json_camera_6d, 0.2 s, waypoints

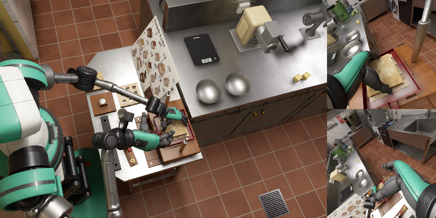R -19 53 956, 29 -44 85, 82 57 2, 96, tips 15 -12 123, 21 106 124, 4 106 125, -13 107 122, -28 104 102. L 55 93 1401, 0 64 77, -95 24 -20, 96, tips 15 13 122, 21 -108 123, 4 -108 124, -13 -108 121, -28 -105 102. Base. Camera 1424, 9 -42 -90
{"right": {"position": [-0.019, 0.053, 0.956], "rotation": [0.488, -0.694, -0.529, 0.824, 0.566, 0.018], "gripper": 0.096, "thumb": [0.015, -0.012, 0.123], "index": [0.021, 0.106, 0.124], "middle": [0.004, 0.106, 0.125], "ring": [-0.013, 0.107, 0.122], "little": [-0.028, 0.104, 0.102]}, "left": {"position": [0.055, 0.093, 1.401], "rotation": [0.310, 0.730, -0.610, -0.951, 0.236, -0.201], "gripper": 0.096, "thumb": [0.015, 0.013, 0.122], "index": [0.021, -0.108, 0.123], "middle": [0.004, -0.108, 0.124], "ring": [-0.013, -0.108, 0.121], "little": [-0.028, -0.105, 0.102]}, "base": [0.000, 0.000, 0.000]}

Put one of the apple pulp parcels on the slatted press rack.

{"right": {"position": [-0.020, 0.053, 0.956], "rotation": [0.488, -0.694, -0.529, 0.824, 0.566, 0.017], "gripper": 0.096, "thumb": [0.015, -0.012, 0.123], "index": [0.021, 0.106, 0.124], "middle": [0.004, 0.106, 0.125], "ring": [-0.013, 0.107, 0.122], "little": [-0.028, 0.104, 0.102]}, "left": {"position": [0.055, 0.093, 1.402], "rotation": [0.311, 0.731, -0.608, -0.950, 0.236, -0.203], "gripper": 0.096, "thumb": [0.015, 0.014, 0.122], "index": [0.021, -0.109, 0.123], "middle": [0.004, -0.109, 0.124], "ring": [-0.013, -0.109, 0.121], "little": [-0.028, -0.105, 0.101]}, "base": [0.000, 0.000, 0.000]}
